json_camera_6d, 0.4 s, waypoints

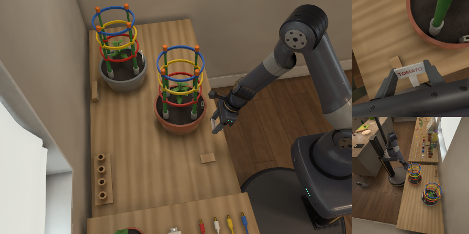R 156 32 1258, -39 58 71, -5 -79 61, 55. Base. Camera 1213, -1 -56 -83
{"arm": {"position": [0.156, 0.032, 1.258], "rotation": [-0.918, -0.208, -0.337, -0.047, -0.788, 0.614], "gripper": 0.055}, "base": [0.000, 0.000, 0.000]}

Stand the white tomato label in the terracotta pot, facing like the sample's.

{"arm": {"position": [0.153, -0.041, 1.271], "rotation": [-0.675, -0.478, -0.563, 0.013, -0.770, 0.638], "gripper": 0.045}, "base": [0.000, 0.000, 0.000]}
